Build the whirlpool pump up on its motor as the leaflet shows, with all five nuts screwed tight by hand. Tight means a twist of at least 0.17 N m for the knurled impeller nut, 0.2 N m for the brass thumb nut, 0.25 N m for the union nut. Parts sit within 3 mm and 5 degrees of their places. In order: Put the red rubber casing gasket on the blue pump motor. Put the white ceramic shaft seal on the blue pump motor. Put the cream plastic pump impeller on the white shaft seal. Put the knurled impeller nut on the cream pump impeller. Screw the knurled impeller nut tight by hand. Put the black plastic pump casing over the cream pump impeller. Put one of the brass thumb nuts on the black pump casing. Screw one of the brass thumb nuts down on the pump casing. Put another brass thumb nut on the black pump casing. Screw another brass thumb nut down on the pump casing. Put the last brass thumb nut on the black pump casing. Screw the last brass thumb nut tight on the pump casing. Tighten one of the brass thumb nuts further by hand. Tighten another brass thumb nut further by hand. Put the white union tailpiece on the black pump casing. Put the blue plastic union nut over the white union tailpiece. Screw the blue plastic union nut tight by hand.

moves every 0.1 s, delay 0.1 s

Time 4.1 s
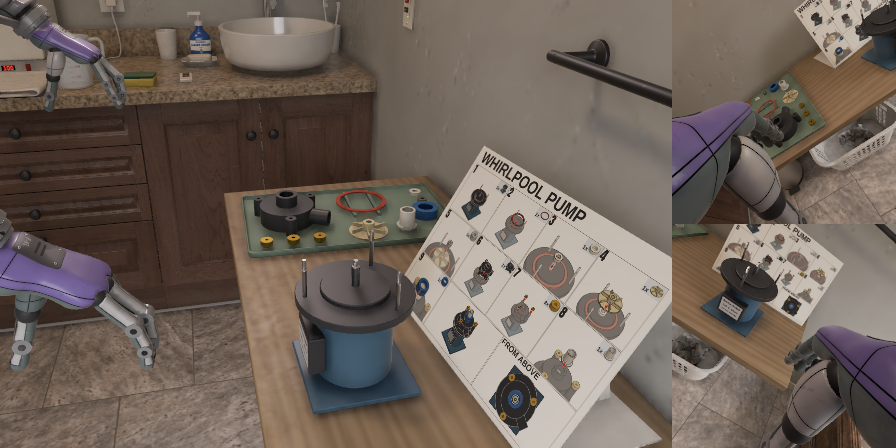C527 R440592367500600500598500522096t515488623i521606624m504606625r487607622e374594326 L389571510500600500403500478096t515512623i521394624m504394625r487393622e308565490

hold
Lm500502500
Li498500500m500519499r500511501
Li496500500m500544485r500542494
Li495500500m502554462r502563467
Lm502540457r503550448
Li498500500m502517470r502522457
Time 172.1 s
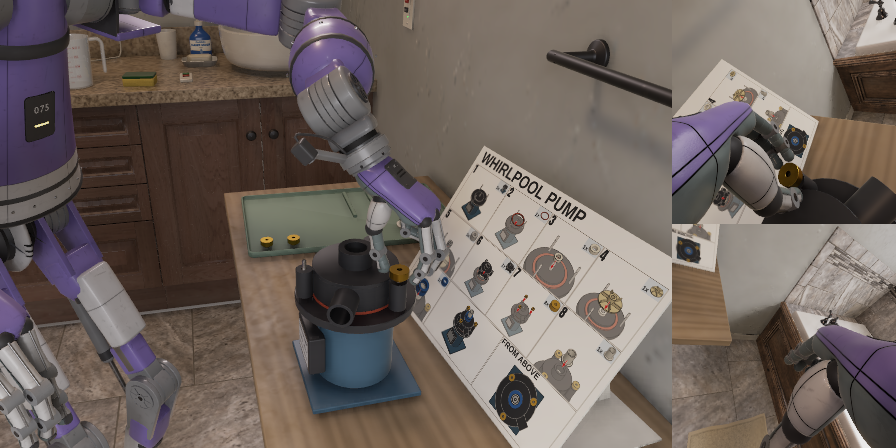C527 R429592351500600500589500455096t515488623i521606624m504606625r487607622e354586389 L522596414499600499407500536029t515475624i524431625m507431625r490460562e490533497

L500500500501447500500r500500502
L500499500501448500500
L498501501501449500500t500501500r500500501
L497501501501461501500i500504500m499504500
hold
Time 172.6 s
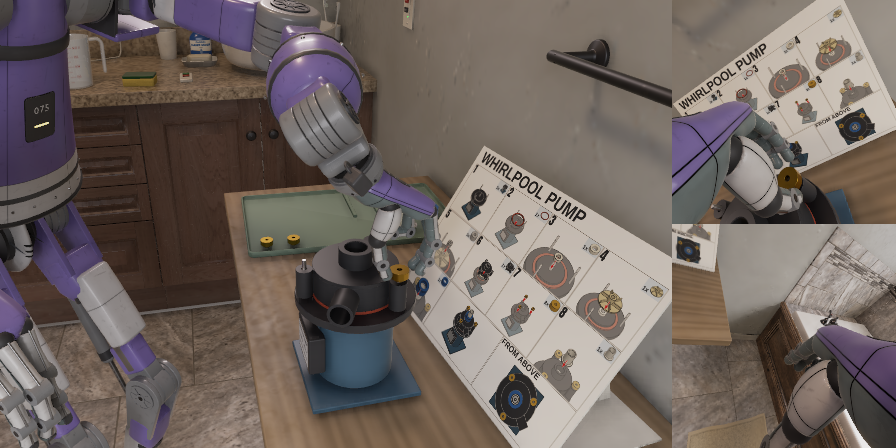C527 R429592351500600500589500455096t515488623i521606624m504606625r487607622e354586388 L522596413501600499415500448030t515476624i524431625m507431625r490460566e481536473

Li500504500m500504500
L500501501t500499500i500499500m500499500
L500501500500515500500t501491498i500503499m500503499r500500499e511496515
L500501499500534500500t500497500i500503500m500503500r500501500
L501500501500547500500t500500501r500500501
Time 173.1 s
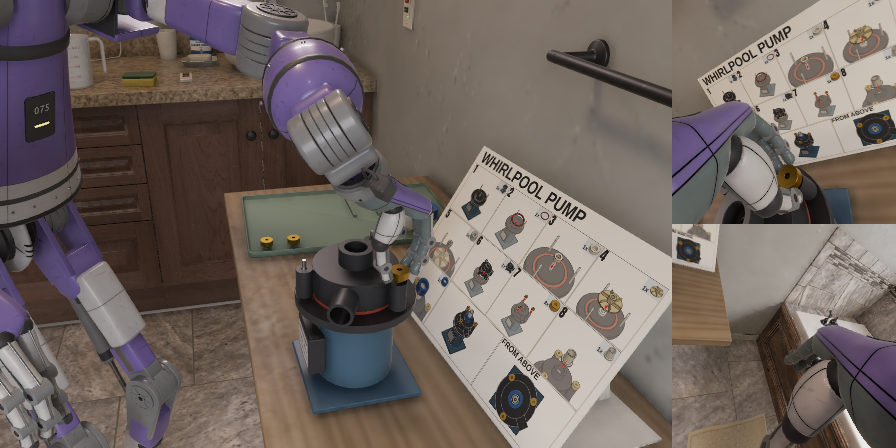C527 R429592351500600500589500455096t515488623i521606624m504606625r487607622e354586389 L522596413500600500420500440024t515474624i524435625m506435625r490460566e479536470

L501500501500551500500t500492498i499502499m500502499r500500499
L500500500500552500500t501481495i499507498m500506497r500500497e518492548
L499500500500553500500t502474491i499509497m499509496r500500497
L500499501500552501500i499510497m499509496r500500497
L500500501499551501500t501476492i498513496m500511496r500500497e507493536
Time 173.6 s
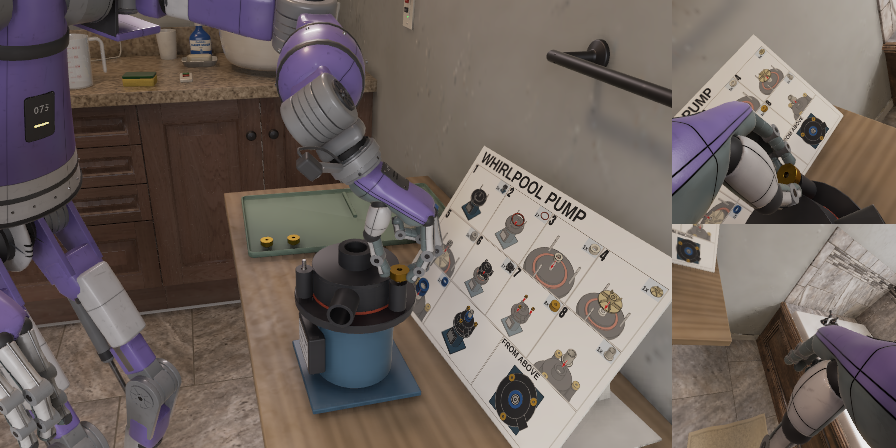C527 R429592351500600500589500455096t515488623i521606624m504606625r487607622e354586389 L522596413501600501403500523018t516471624i524438625m506438624r490460564e489533493

L501499500499549500500t501478493i498513496m500511496
L500500500499545500500t500480493i498512496m500510496r500500497e504490517
L500500500500542501500t500483495i498510497m500509497
L500499501500538501500t500485495i498508497m500507497r500499497
L501499501499537500500t500487496m500506497
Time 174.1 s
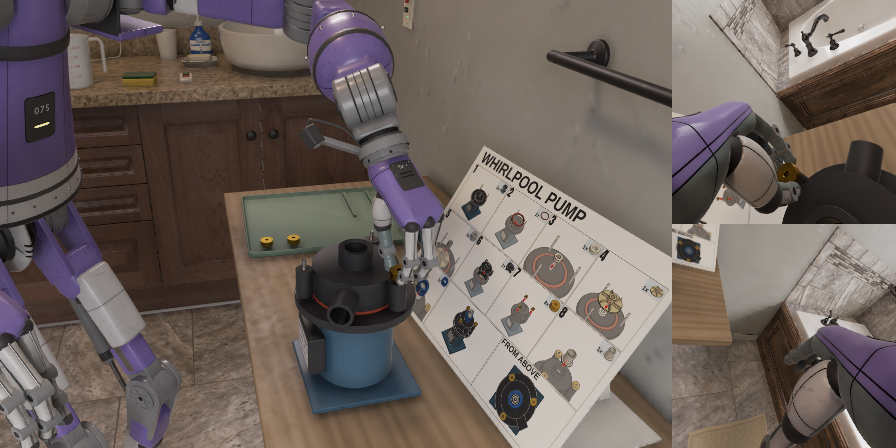C527 R429592351500600500589500455096t515488623i521606624m504606625r487607622e354587389 L521596413500600501450499587017t516470624i524438625m506438624r490460559e491529504

L500500501499538500500t500489497i499507498m500506498r500499498
L500500500500540500500i499508498r500499499
L500500500500541500500t500490498i499507498m500506498
L500500501499529501500t500496499i499503499m500503499
L500500501t500500499i500499500m500500499r500501501
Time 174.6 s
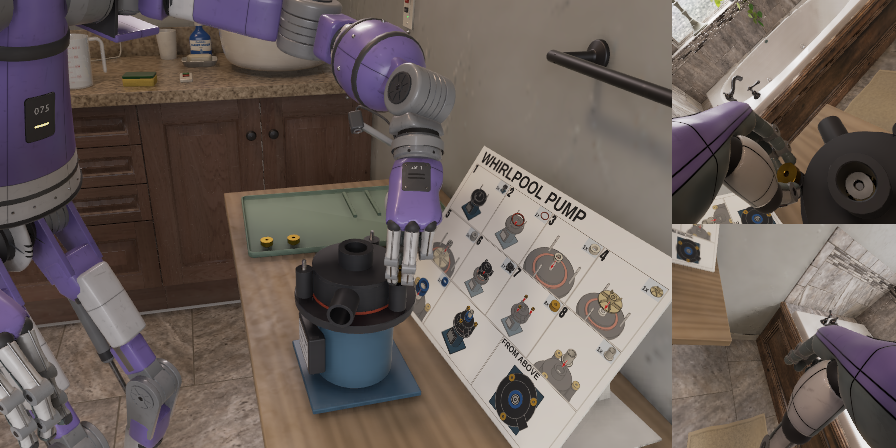C527 R429592351500600500589500455096t515488623i521606624m504606625r487607622e354587388 L522596413501600500516499599018t516470624i524437625m506438625r490458557e489536497

L500500501500489500500t500501500i500498500m500499500
L500500500501470500500t500501500i500498500m500498500
L500499501500461500500t500502500i500498500m500498500
L500499500499460500500t500502500i500498500m500498500
L500499500499462500500t500502500
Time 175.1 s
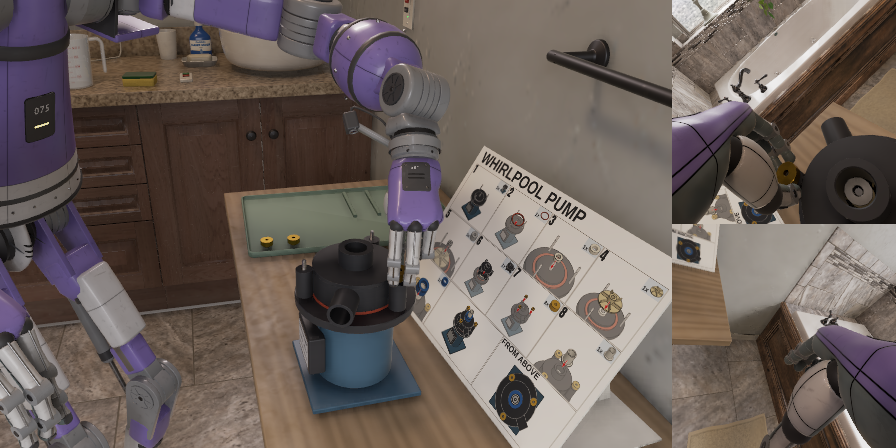C527 R429592351500600500589500455096t515488623i521606624m504606625r487607622e354587388 L522596413500600501494499600023t516472624i524434625m506435625r490459558e490535502

L499500499500462500500
L499500499500460500500t500501500i500499500m500498500r500500503
L500500499500458500500r500501505
L501500499500453500500r500501506
L500500500500450500500m500499500r500500505
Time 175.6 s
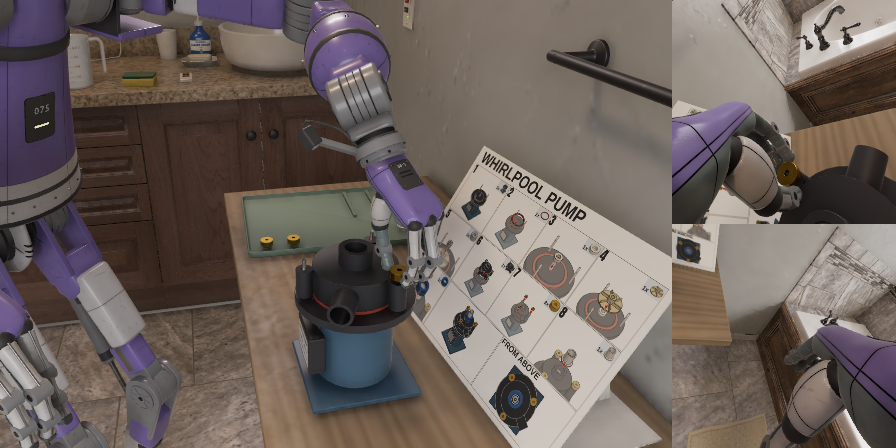C527 R429592351500600500589500455096t515488623i521606624m504606625r487607622e354587388 L522596413500600500431499573027t516474624i524432625m506432625r490460560e491530503

L499499499500448499500
L500499500500447499500e489506458
L500500500500447500500r500500501
L500501500501448500500
L499501500501448501500e476505447
